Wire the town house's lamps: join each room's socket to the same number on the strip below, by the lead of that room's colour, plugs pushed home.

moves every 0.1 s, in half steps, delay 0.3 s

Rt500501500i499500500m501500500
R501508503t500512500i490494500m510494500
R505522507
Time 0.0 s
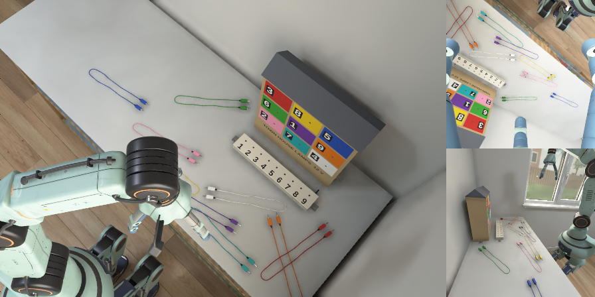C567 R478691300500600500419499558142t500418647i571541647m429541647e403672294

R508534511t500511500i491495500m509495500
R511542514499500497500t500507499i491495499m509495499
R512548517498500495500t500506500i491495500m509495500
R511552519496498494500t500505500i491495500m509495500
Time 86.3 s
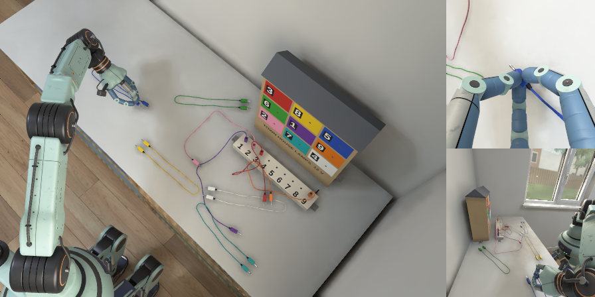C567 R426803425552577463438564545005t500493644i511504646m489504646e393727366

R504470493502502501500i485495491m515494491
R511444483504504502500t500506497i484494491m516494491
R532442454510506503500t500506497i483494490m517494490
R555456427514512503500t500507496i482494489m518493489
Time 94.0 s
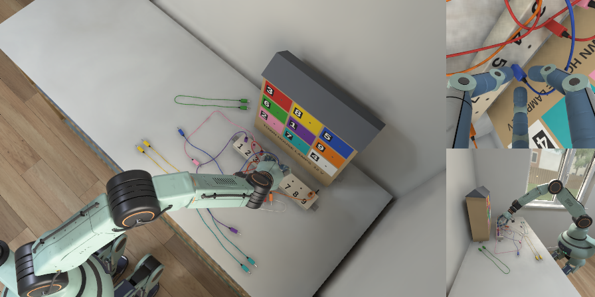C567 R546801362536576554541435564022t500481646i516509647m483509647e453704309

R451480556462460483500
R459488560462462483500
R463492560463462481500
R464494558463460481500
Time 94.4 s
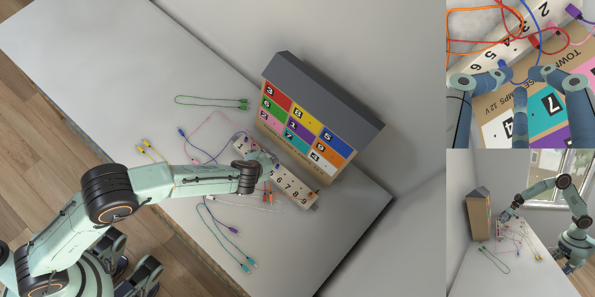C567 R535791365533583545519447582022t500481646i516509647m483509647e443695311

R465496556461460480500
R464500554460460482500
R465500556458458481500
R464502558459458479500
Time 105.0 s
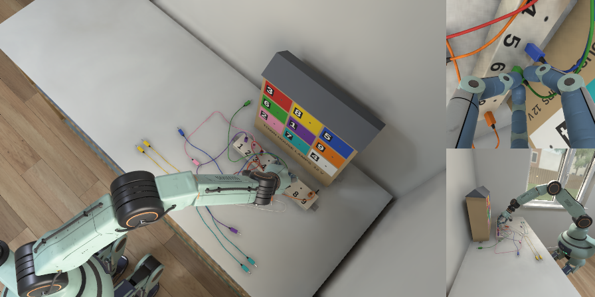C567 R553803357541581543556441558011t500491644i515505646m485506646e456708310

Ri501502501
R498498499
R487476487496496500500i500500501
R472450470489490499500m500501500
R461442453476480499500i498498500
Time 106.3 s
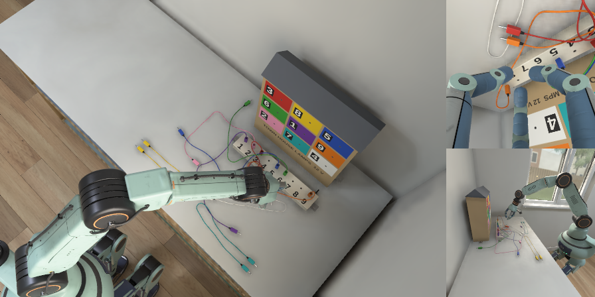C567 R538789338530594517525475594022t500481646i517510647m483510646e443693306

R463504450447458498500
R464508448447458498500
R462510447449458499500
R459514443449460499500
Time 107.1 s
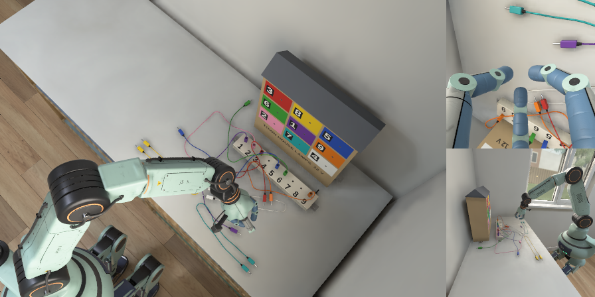C567 R521791313539586467464547580022t500481646i517509647m483510646e431686308

R499558475483486498500
R505540489
hold
R501500498
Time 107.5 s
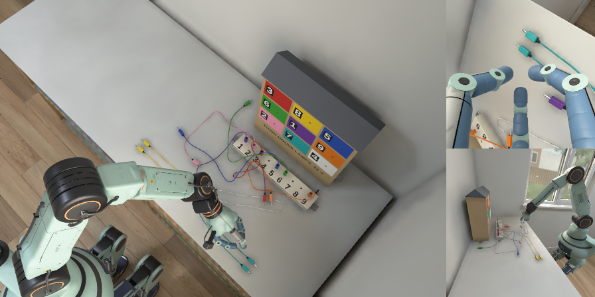C567 R515799301550573454448568552022t500481646i517509647m483510646e431686310

hold
R504502497
R515516483
R531534466
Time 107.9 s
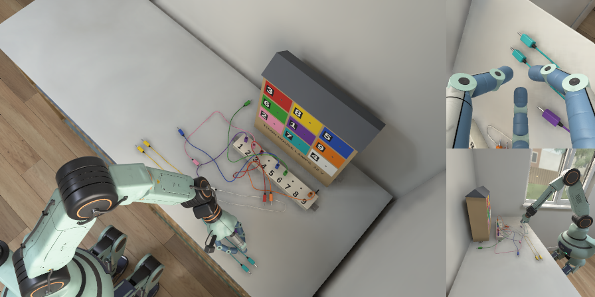C567 R516804299551572453447569549022t500481646i517509647m483510646e434689311

R532538467
R525532477
R517522484
R513516487
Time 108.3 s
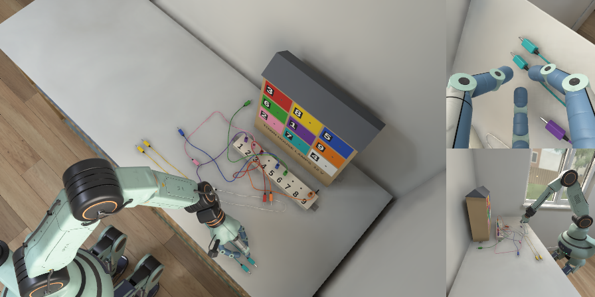C567 R519808295551572453447569549022t500481646i517509647m483510646e438692310

R509508491
Rm500501501
R503504499i501503501
hold
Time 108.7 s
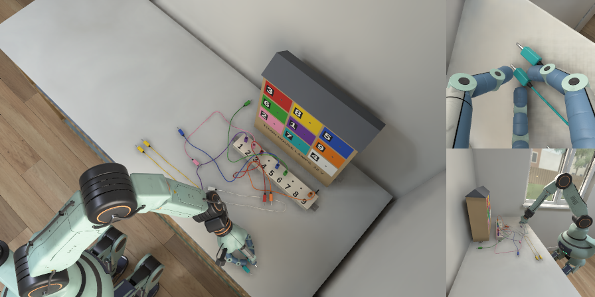C567 R524813291551572453447569549021t500481646i516508646m484509646e444696310

Rt500503500i497502501m501501501
R501508498t500504500i496500501m503500501
R499512497t500505500m503499501
Rt500505500i496500501m503500501
R501508498t500505500i496501501m504501501
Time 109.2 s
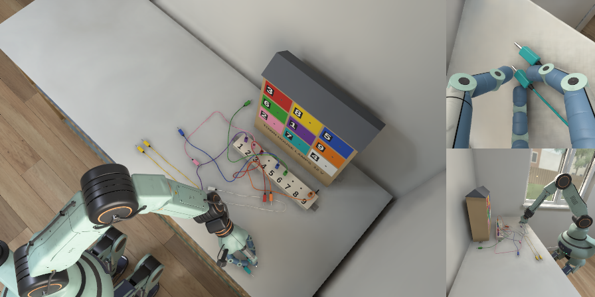C567 R524813291551572453447569549019t500482646i516507646m485508646e444696310

Rt500505500i500504501m500504501
Rt500505500
R501496498t500505497i492500497m508500497
R501484498t500511493i484495492m516495492
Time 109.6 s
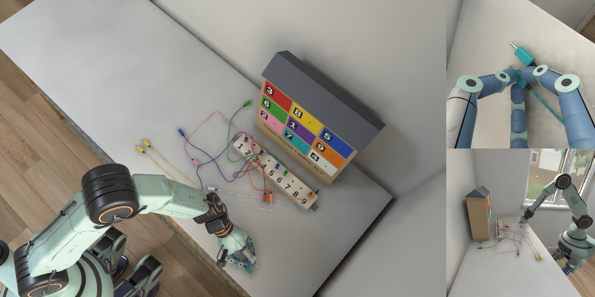C567 R524814291551572453447569549009t500488646i511502646m487503646e444696310

R500458500t500516490i476489485m524489486
R500432500t500512493
R498446499m522491486
R500480500m522491486
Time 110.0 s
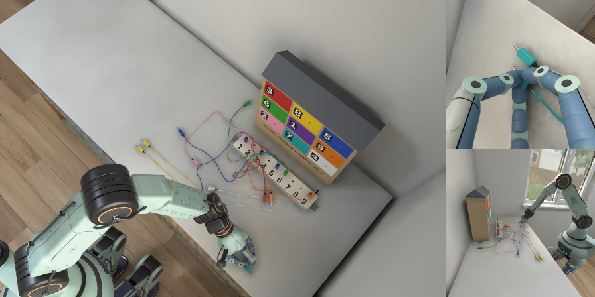C567 R524813290551572453447569549004t500493644i511504646m488504646e444695309

hold
hold
R495466509502502501500
R497434519508506502500
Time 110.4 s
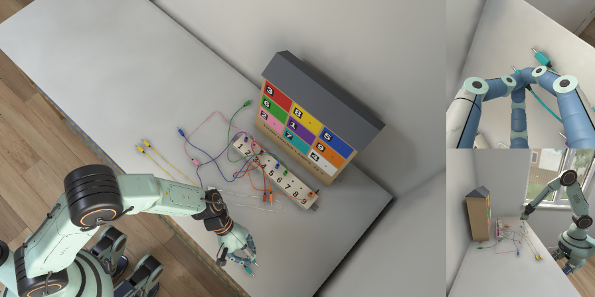C567 R524803290551572453447569549001t500496643i510502646m489503646e438690307

R509428536518514505500
R524438550528520507500
R536450561537524507500
R541460565543528508500
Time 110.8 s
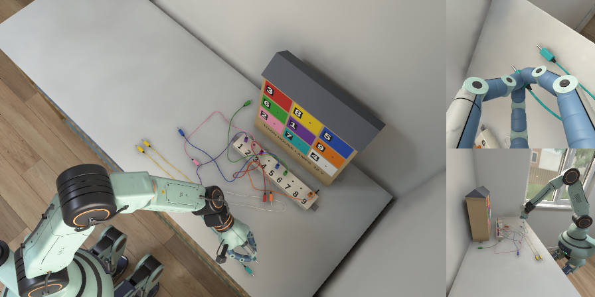C567 R524796293550573454448568552001t500496643i510502646m489503646e434687306

R544466569546530510500
R546470568548530511500
R547476566551532510500
R548480569553534511500
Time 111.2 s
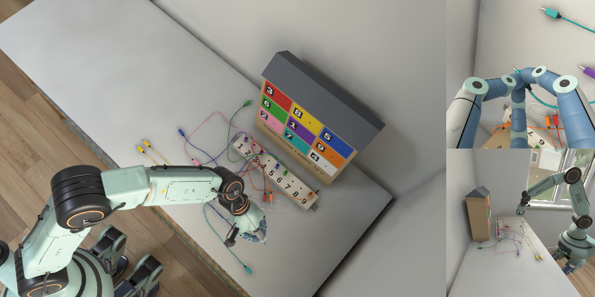C567 R530784306538586467457549576001t500496643i510502646m489503646e434687305

R549486567553536511500
R551492568555536512500
R551498568553536511500
R553504572555536510500
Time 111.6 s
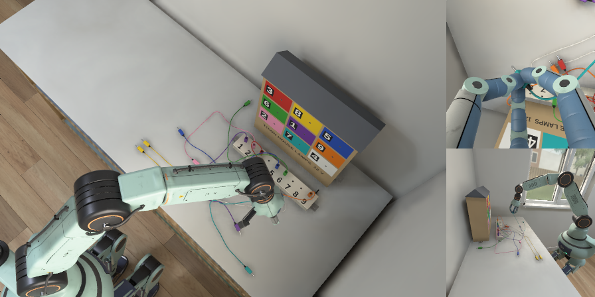C567 R540779322526596493475514596001t500496643i510502646m489503646e443693305

R555518573555536510500
R552534566551534510500
R540566549546532510500
R525592531543528508500
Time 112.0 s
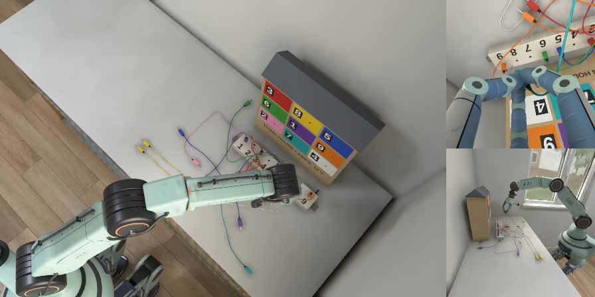C567 R552777339520595526503473596001t500496643i510502646m489503646e455704304

R510594512530520506500
R501580498516512504500
R498548495506506501500
R497518496
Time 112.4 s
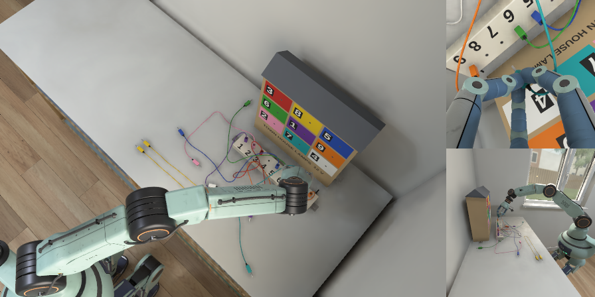C567 R560789351523582552526443578001t500496643i510502646m489503646e463715303

hold
hold
R498506499
R496508498
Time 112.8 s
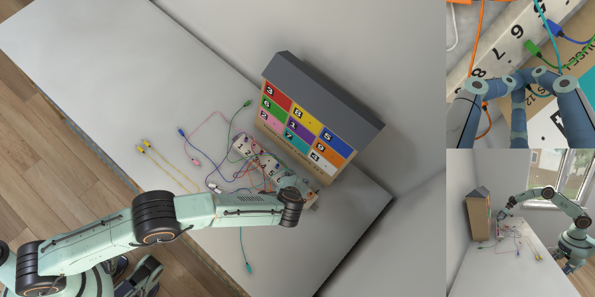C567 R560800351524579557531438572001t500496643i510502646m489503646e465718302

R499510502
R503510504
R502514501
R500514500
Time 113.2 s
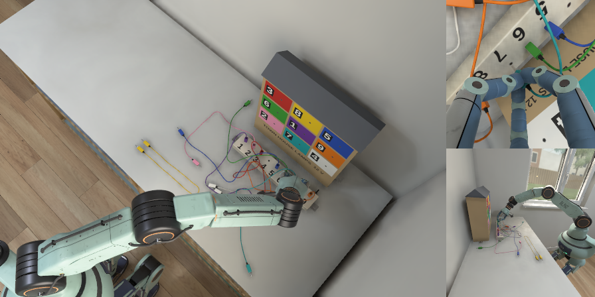C567 R560801350525579556531438572001t500496643i510502646m489503646e465718302

R498510499
R500508500
hold
hold
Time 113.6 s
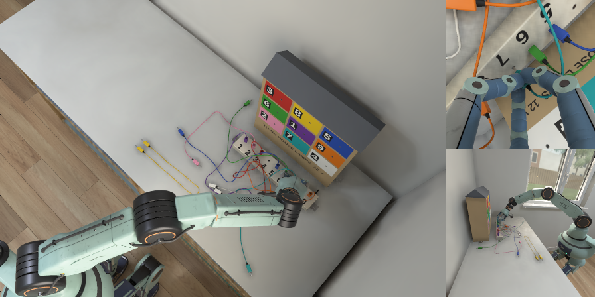C567 R560803351525579557531438572001t500497643i510502646m489503646e466719303

R500512500
R501520503
R501526503
R501526503
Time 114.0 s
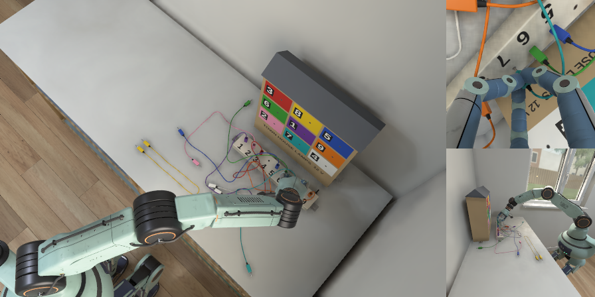C567 R560803351525579557531438572001t500497643i510503646m489503646e466719303

R502526505
Rt500506497
R503506504
R501500503
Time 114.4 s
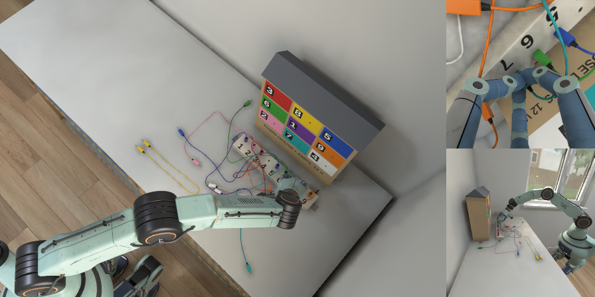C567 R560806351525578557531438572000t500499641i510503646m489504646e466720303

R501498503t500507496
hold
hold
Rt500508495i478491486
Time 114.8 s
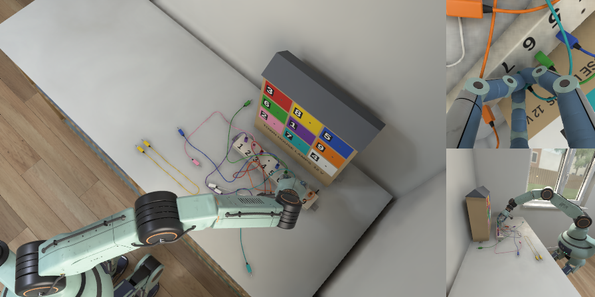C567 R560806351525579556531438572000t500498642i510502646m489503646e466720303

R501498503t500502498i484494491m516495491
R501494503t500492502i496502497m504501497
R501492503t500485504i505507500m496506500
R500488500t500484504i507508501m494507501
R499484497t500488503i507509501m495508501
R499490497t500496501i504504501
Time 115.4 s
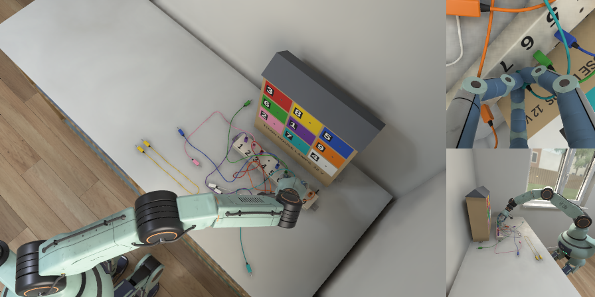C567 R560806351524579556531439572004t500494643i511502646m488502646e466720303

Ri501501500m499502500
hold
Rm501499500
R499496497
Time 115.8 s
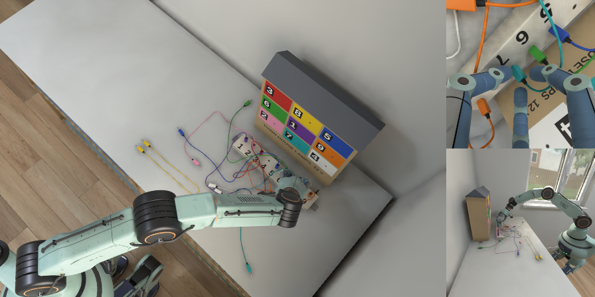C567 R560803351525579556531438572024t500480647i517510646m483510646e466719303

R491476482498504504500
R480454468495508509500
R470444467490518520500
R462454474485528530500
R455466486481532537500
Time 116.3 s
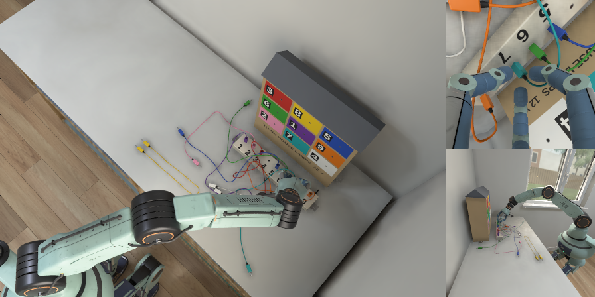C567 R559800348524580555534440572023t500481647i517510646m484510646e465717302

R451478495480532539500
R450486502480534539500
R448492505480536539500
R449496508481536542500
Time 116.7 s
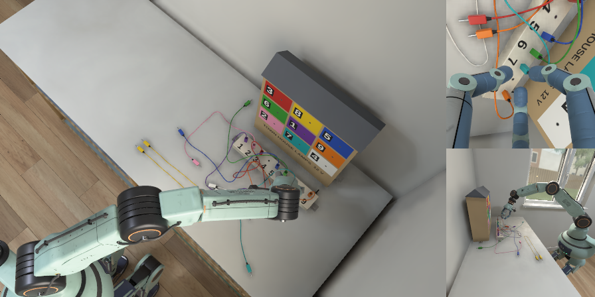C567 R550791343514590542560459568022t500481647i517510646m484509646e459709302

R452498507480538544500
R451500509478538543500
R449504508477538545500
R449506508479538546500
